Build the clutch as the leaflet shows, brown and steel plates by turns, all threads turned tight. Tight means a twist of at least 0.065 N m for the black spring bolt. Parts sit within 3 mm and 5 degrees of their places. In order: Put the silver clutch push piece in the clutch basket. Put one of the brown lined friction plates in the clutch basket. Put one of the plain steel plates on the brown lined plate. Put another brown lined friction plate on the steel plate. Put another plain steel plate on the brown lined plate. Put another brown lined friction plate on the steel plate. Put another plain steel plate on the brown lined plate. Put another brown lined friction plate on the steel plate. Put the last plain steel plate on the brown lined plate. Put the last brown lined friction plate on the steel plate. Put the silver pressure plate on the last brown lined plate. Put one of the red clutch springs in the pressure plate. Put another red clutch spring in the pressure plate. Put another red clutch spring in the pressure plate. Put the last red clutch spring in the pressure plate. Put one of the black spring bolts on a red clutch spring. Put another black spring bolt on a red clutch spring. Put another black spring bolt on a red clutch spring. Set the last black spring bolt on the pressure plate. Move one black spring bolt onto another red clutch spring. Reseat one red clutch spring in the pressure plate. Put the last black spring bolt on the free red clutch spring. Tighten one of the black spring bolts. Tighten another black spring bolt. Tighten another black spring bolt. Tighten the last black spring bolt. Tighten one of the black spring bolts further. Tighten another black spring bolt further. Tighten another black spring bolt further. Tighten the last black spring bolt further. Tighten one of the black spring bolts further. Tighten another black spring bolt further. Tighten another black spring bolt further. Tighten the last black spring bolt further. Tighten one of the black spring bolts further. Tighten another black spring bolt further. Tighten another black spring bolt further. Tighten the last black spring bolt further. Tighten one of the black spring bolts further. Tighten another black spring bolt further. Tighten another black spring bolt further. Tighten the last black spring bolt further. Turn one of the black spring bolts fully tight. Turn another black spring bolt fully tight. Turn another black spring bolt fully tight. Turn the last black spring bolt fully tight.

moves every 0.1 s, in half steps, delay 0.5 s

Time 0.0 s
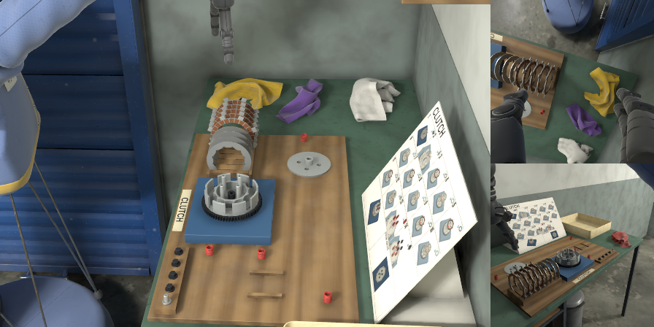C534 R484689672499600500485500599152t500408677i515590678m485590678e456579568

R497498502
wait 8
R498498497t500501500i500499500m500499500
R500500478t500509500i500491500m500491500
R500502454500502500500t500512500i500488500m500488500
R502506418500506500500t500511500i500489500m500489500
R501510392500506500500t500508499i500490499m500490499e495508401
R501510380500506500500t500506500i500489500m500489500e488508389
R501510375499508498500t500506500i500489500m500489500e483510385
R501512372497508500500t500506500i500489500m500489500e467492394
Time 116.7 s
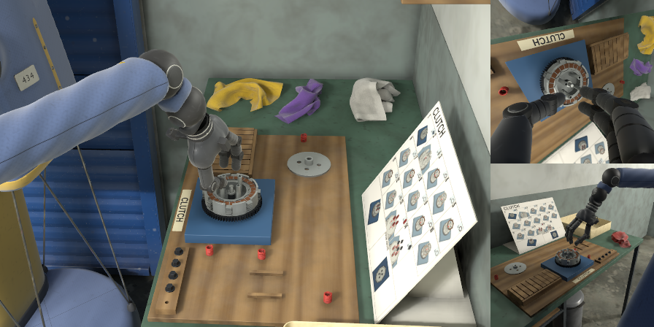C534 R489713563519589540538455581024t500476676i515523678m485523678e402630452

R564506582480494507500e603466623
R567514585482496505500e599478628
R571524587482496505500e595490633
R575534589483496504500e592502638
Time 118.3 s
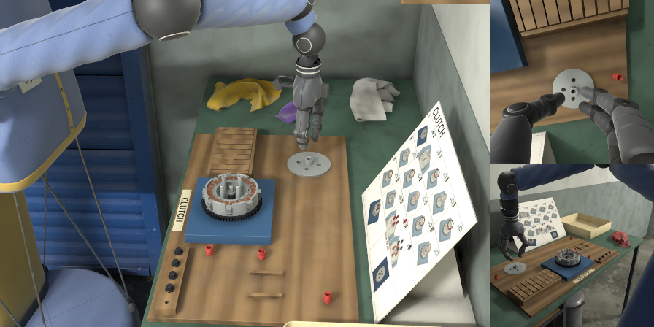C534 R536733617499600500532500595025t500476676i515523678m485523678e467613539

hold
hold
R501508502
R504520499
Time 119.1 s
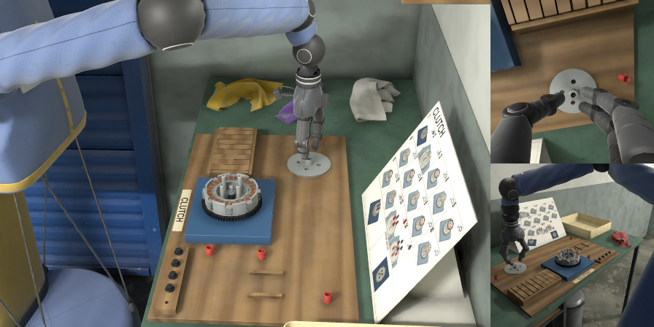C534 R536737617500600500532500595025t500476676i515523678m485523678e467616538

R498508501t500504501i500495500m500495500
Rt500504500i500495500m500495500
Rt500506500i500495500m500495500
Rt500502499i500499499m500499499
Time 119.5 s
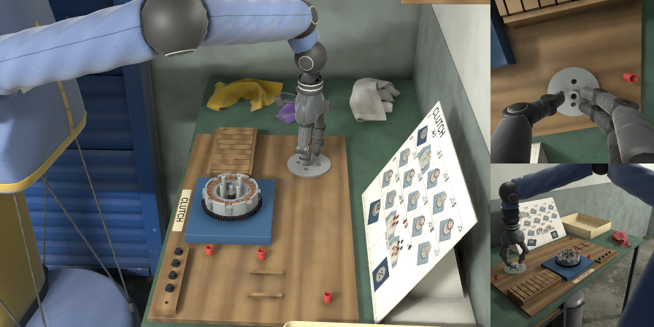C534 R537742616500600500532500595025t500476676i515523678m485523678e469619538

Rt500506498i500496498m500496498
Rt500510496i500493497m500493497
Rt500513494i500490496m500490496
Rt500512495m500491497
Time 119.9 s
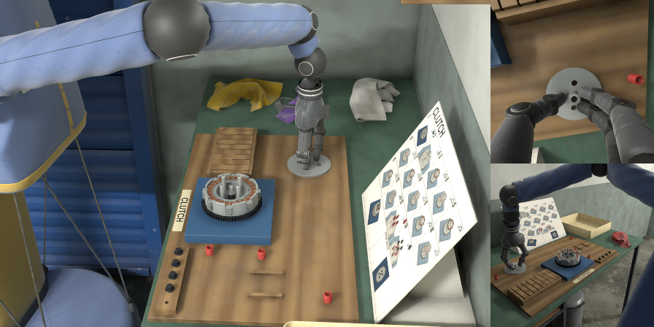C534 R537744616500600500532500595017t500479677i515519678m485519678e469620538

Rt500512495i500490497m500491497
R500494503
R500478503e497484509
R496458501499502498500e492472506
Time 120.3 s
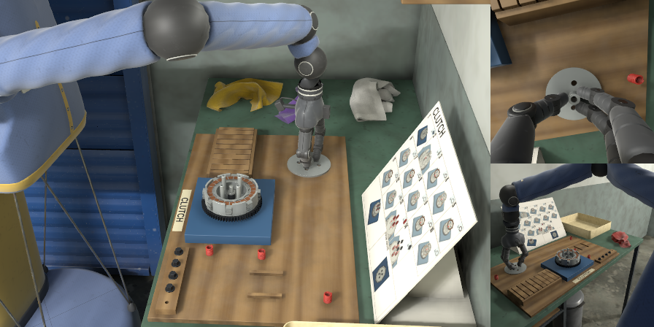C534 R537744616500600500532500595011t500483676i515517677m485516677e469620538

R484442487499506498500
R467434470500512500500
R448428446501524502500
R429430430500532503500
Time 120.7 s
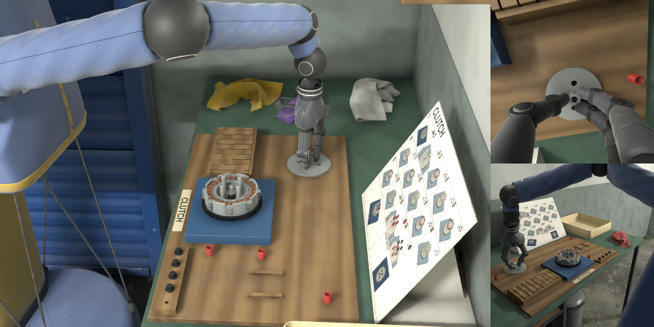C534 R537744616500600501532500595009t500484675i515516677m485516677e468619539

R420432420498534501500e445466404
R413436417498534501500e437466400
R412442415501534502500e432472399
R409456412500534503500e427476399
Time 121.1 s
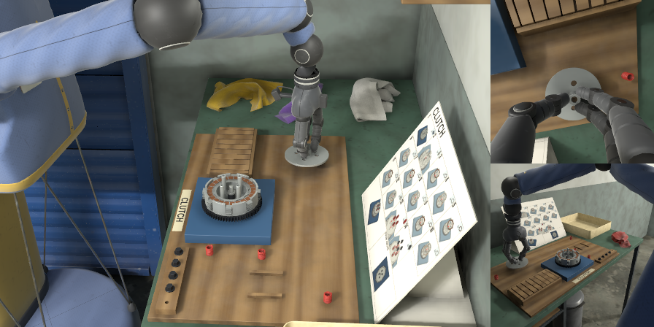C534 R533732612501600500538499592009t500484675i515516677m485516677e463611530

R410472409500530503500e421462414
R409488412500526503500e418464421
R418496421500520503500e421462436
R431504436500516503500e436474450
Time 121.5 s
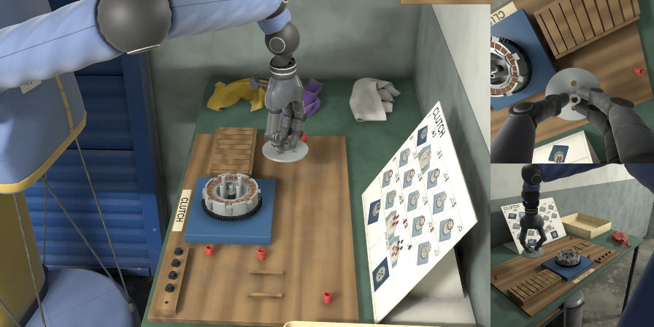C534 R516719595501600500559499581009t500484675i515516677m485516677e449604508

R453508457500512503500e459490463
R472514473500508503500
R488516489
R493516497
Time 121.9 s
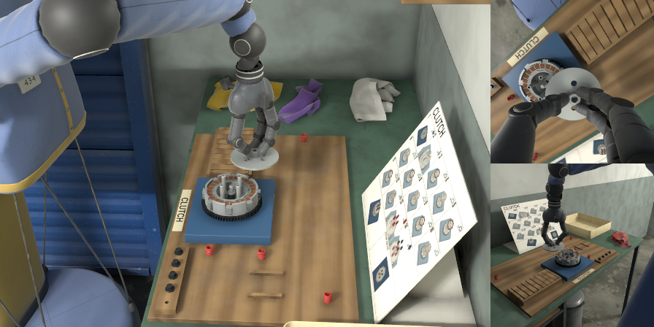C534 R497714577501600500574499567009t500484675i515516677m485516677e432596492

R497510502
hold
R500498503
hold
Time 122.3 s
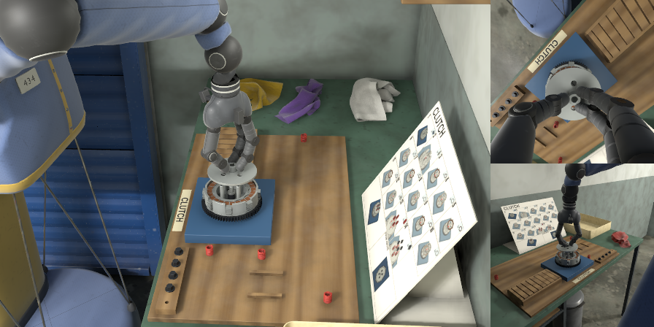C534 R489717568500600500579500561009t500484675i515516677m485516677e426595486

hold
hold
hold
hold
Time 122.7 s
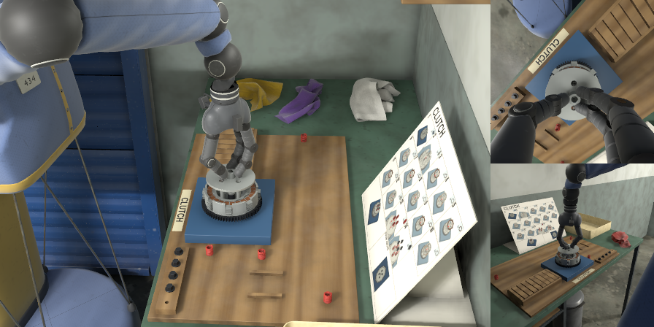C534 R488719568500600500579500561009t500484675i515516677m485516677e427596486

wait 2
R498500504
R498502504500502500500
R497504502
R498504501
R497504502
R498504504
R500504503
R500502503
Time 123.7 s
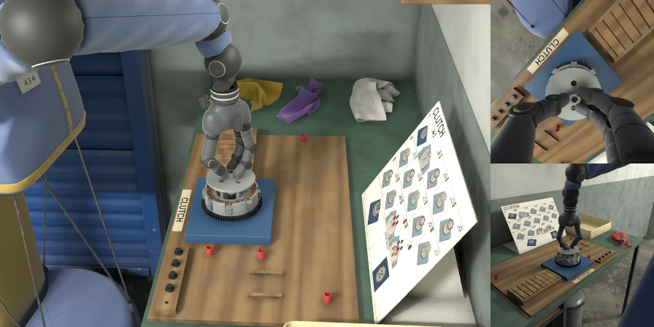C534 R488720568500600500580500561009t500484675i515516677m485516677e427597486

hold
hold
Rt500508497i500492497m500493498
Rt500503499i500497499m500498499
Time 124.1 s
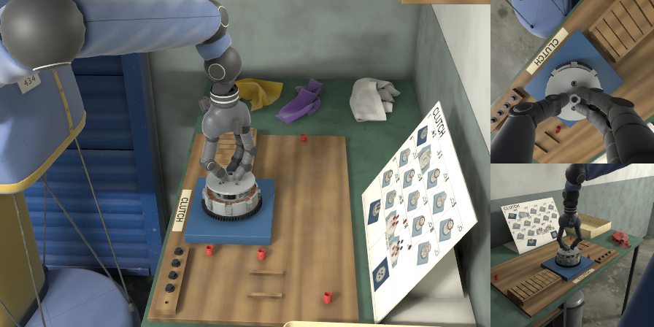C534 R488721568500600500580500561009t500484675i515516677m485516677e428598486

Rt500499500i500501500m500501500
Rt500498500i500502500m500502500
Rt500497500i500503500m500503500
hold
Rt500498500i500503500m500502500
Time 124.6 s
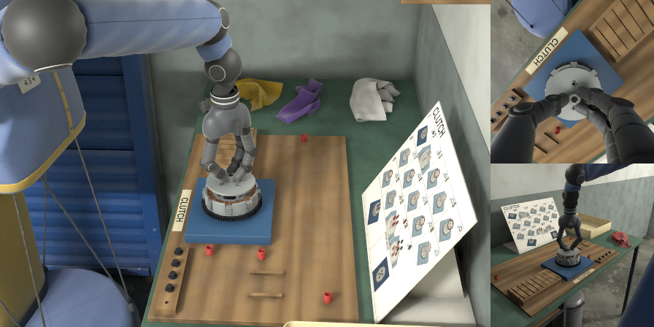C534 R488722568500600500580500561009t500484675i515516677m485516677e428598486

Rt500498500m500502500
Rt500498500i500502500
Rt500498501m500502501
hold
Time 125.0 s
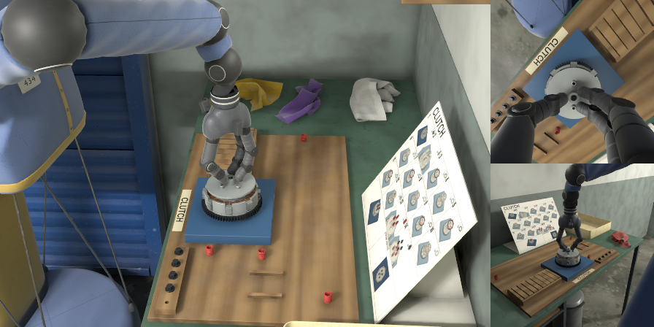C534 R488722568500600500580500561015t500481676i515518678m485518677e428598486

hold
R498496501
R498482501
R497468495500494500500t500501500m500499500
R489468474499476498500t500504499i500498500m500497499e467480484
R483476448499454498500t500501500m500498500e451484468
R480486429500440500500t500504499m500497499e444494454
R477492418500434500500t500499500m500499500e440502449
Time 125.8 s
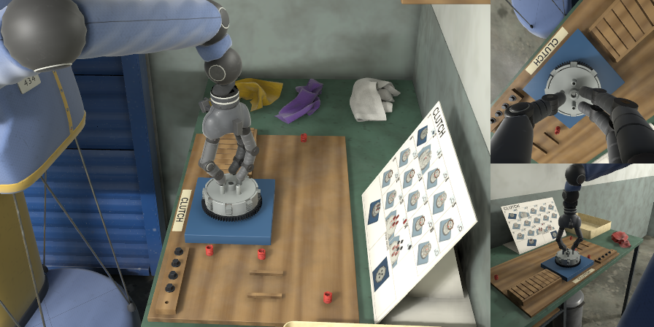C534 R488721568500600500580500561021t500477677i515521678m485522678e427598485

R477500414498432501500e440504449
R475506415497434500500m500501500e441510451
R474524418497442500500e448522451
R476542424497456500500e458532454
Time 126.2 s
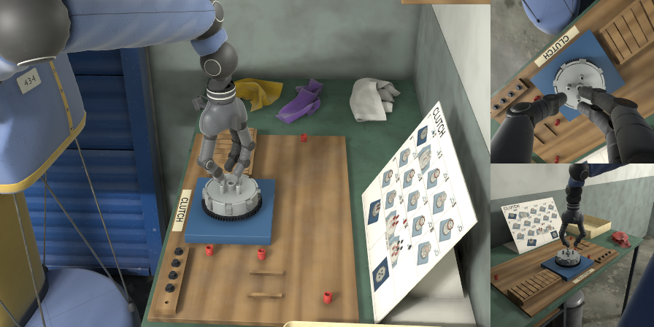C534 R486716560500600500564500577018t500480676i515520678m485520678e418594480

R484556443498476501500e478538464
R490560465e497540475
R494560485e509536484
R495554496499500498500
